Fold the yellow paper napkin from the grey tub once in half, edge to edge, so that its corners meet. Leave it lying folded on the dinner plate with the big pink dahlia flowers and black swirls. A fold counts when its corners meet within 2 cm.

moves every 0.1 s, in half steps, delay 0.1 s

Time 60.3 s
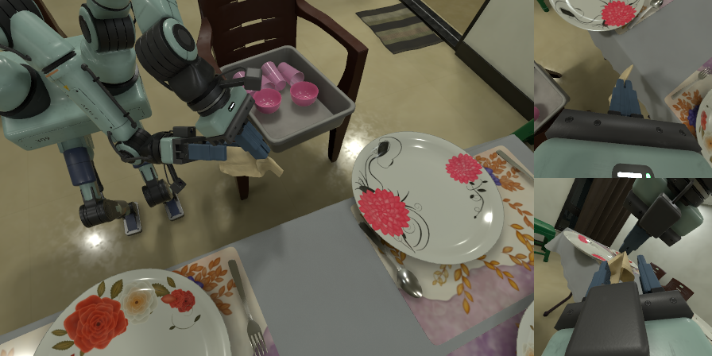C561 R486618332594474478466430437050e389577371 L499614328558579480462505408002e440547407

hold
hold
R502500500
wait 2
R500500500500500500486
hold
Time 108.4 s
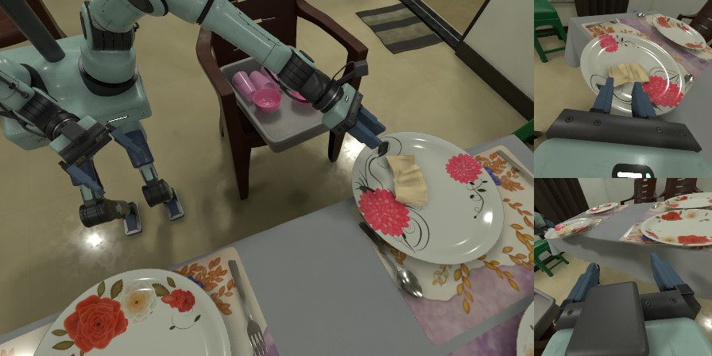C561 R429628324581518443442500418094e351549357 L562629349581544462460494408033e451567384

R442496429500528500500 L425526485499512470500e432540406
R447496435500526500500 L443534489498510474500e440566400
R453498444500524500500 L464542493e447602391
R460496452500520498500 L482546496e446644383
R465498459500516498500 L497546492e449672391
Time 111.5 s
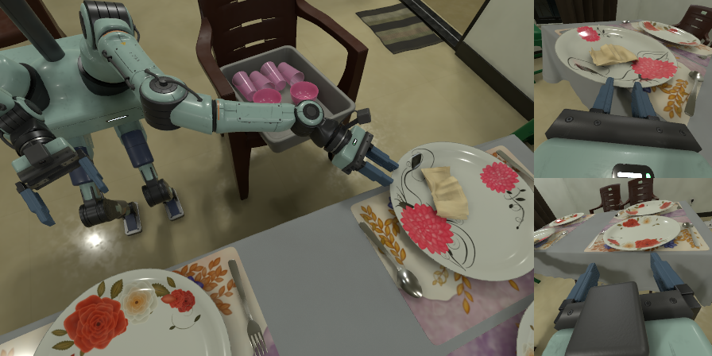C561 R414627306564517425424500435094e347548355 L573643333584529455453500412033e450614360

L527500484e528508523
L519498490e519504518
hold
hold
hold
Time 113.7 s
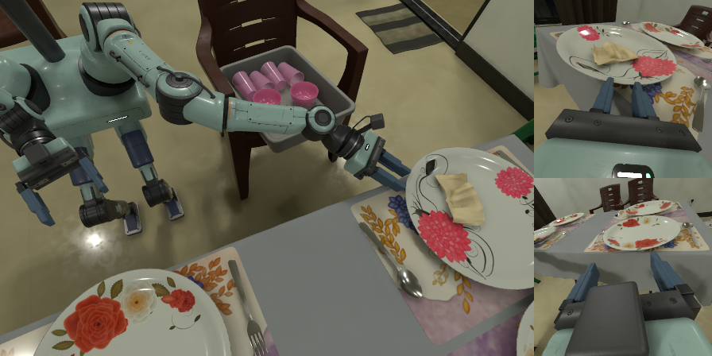C561 R414627306564517425424500435094e346548355 L579643331584529455453500412033e455616364

L399446551500500500539e401454435
L386430560
L382422562500500500514
L395426557
L411438549
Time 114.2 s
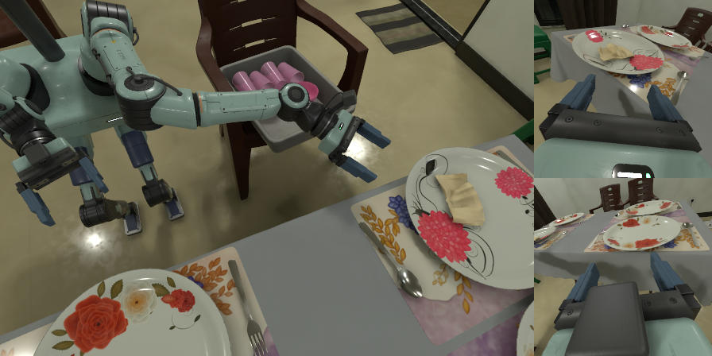C561 R414627306564517425424500435094e347548355 L562633339585529455453500412094e439607353

L441460533
hold
hold
hold
hold
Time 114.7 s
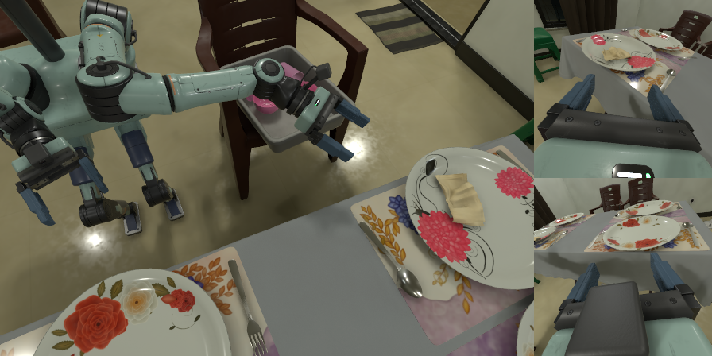C561 R414627306564517425424500435094e347548355 L550626346584529455453500412094e429599351

L500498500
Le496508498
hold
hold
hold
hold
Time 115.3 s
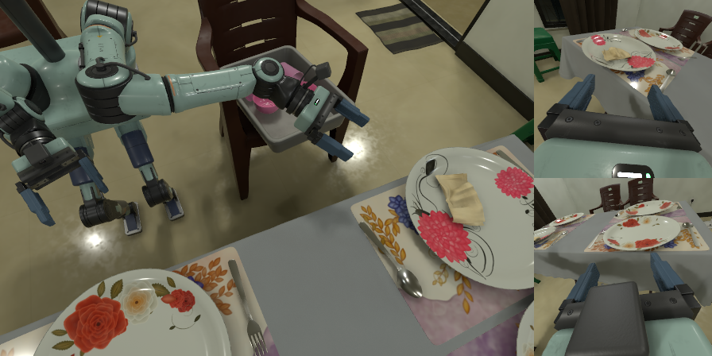C561 R414627306564517425424500435094e346548355 L550625346584529455453500412094e429600350

hold
hold
hold
hold
hold
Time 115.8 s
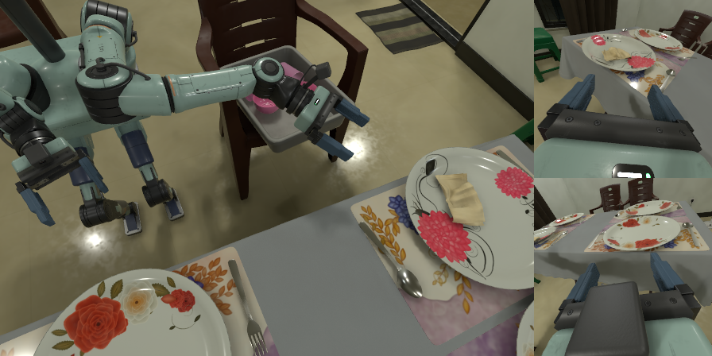C561 R414627306564517425424500435094e346548355 L550625346584529455453500412094e429600350

hold
hold
hold
hold
hold
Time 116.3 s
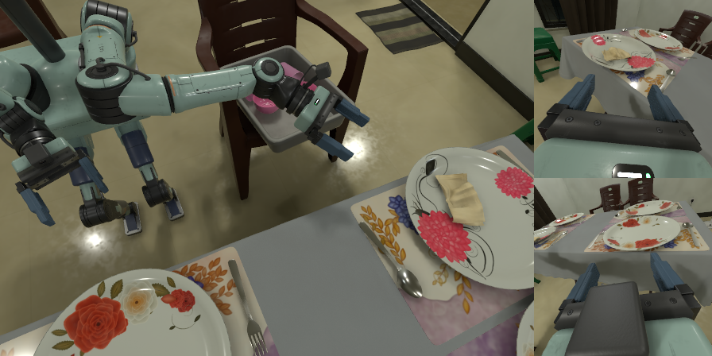C561 R414627306564517425424500435094e346548355 L550625346584529455453500412094e429600350

done
